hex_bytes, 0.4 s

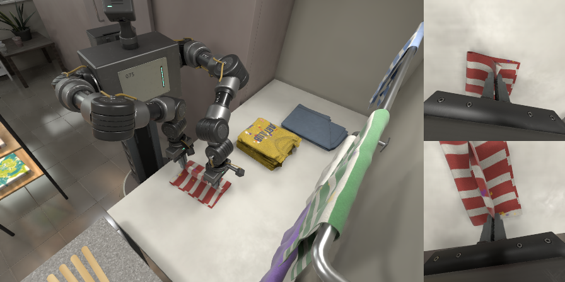R -89 760 592, 12 99 -9, -60 0 -80, 3. L 48 764 499, 0 100 0, -60 0 -80, 5. Base. Camera 1649, 3 72 70, 100 -4 0

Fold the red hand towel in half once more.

7C894D934800800800F4F806934924800800800F01800800800
